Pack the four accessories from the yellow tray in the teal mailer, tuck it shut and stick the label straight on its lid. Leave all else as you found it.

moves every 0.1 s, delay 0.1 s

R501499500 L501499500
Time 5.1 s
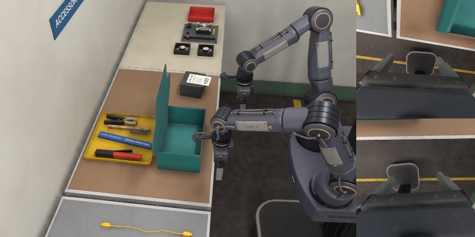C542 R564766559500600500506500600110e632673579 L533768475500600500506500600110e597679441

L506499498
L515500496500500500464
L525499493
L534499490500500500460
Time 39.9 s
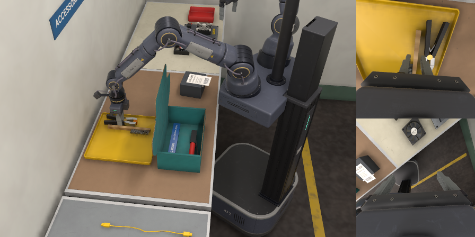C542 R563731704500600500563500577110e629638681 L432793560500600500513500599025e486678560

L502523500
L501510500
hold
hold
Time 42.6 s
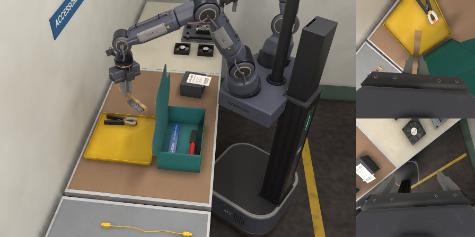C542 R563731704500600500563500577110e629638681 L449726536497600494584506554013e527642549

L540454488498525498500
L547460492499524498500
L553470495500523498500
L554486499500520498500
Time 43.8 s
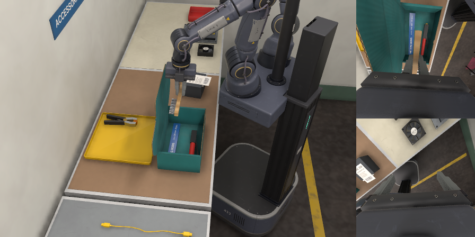C542 R563731704500600500563500577110e629638681 L500735536500600498599500486013e563634551

L509559509501499500500
L506554509501499500500
L504548508
L502536506
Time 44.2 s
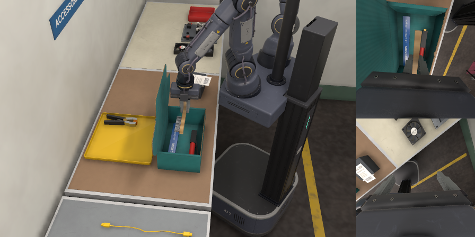C542 R563731704500600500563500577110e629638681 L504761540501600500599499487013e542637549

L501523504
L501511502
hold
hold
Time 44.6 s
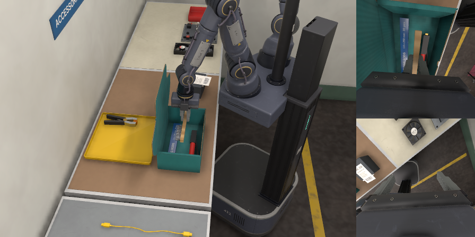C542 R563731704500600500563500577110e629638681 L504770542500600500599500487013e534639548

L501511499
L501524499
L500536500
L500542500
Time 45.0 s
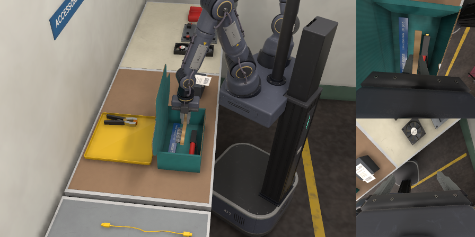C542 R563731704500600500563500577110e629638681 L504777541500600500599500487013e523645547

L501543500
L501540499
L501531499
L501520500501500500510
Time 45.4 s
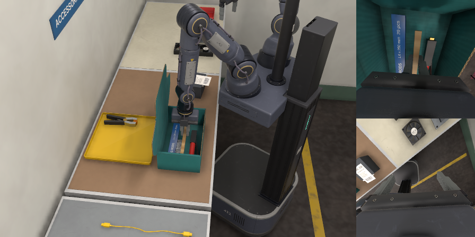C542 R563731704500600500563500577110e629638681 L504795541501600500599499487013e505659542

L501509500500500501509
L501502500500500501500
hold
hold
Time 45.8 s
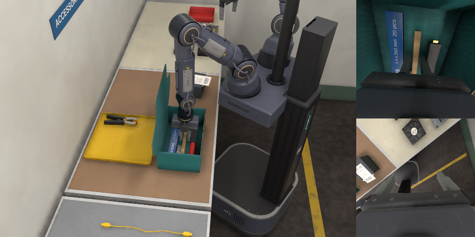C542 R563731704500600500563500577110e629638681 L504799542500600500599500487023e503662541

hold
hold
hold
L502488500
L501474499
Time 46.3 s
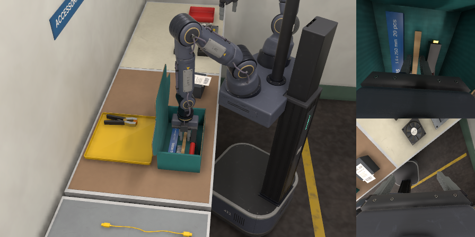C542 R563731704500600500563500577110e629638681 L504797541500600500599500487022e505660541

L501459499
L502451500
L502451500
L501457499
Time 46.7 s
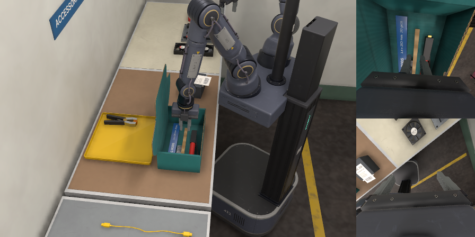C542 R563731704500600500563500577110e629638681 L504778541499600500599501487022e525644546

L501464494500499499500
L502472487500498499500
L501473474500496500500
L499469462500493500500
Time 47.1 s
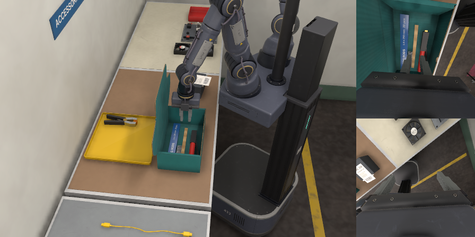C542 R563731704500600500563500577110e629638681 L504764535500600500600500490022e541637549

L497467455501490500500
L494466452501489500500
L490466452500488500500
L486466451500486500503
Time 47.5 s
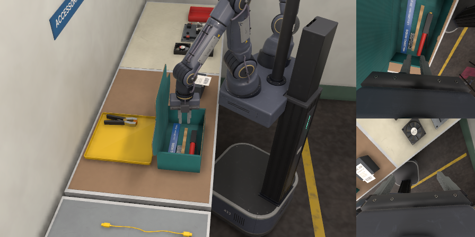C542 R563731704500600500563500577110e629638681 L501749515500600501600500507022e545636550

L481467453501485500500
L476468455501485500507
L469471460500484500500
L461474466500484500504
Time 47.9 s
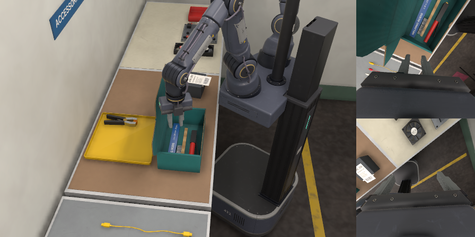C542 R563731704500600500563500577110e629638681 L490735496499600503595500530029e536639547

L454481476501484500500
L451489489500484500504
L449499505500484500500
L450507520500483500505
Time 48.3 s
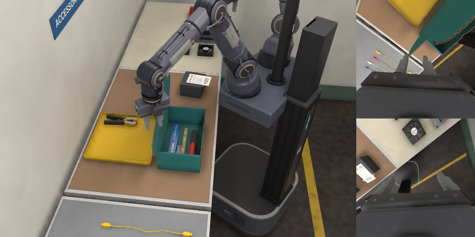C542 R563731704500600500563500577110e629638681 L469730491500600503585499552036e521647542

L455515531500483500500
L461520539500482500504
L467524544499482500500
L472526547499482500504
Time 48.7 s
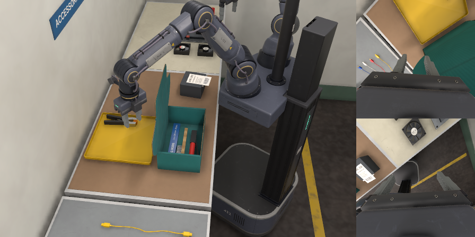C542 R563731704500600500563500577110e629638681 L451739507500600503568498573045e512652546

L478527546499483500500
L481529548500483500503e483507521
L484530550500484500500
L486529549499485500500
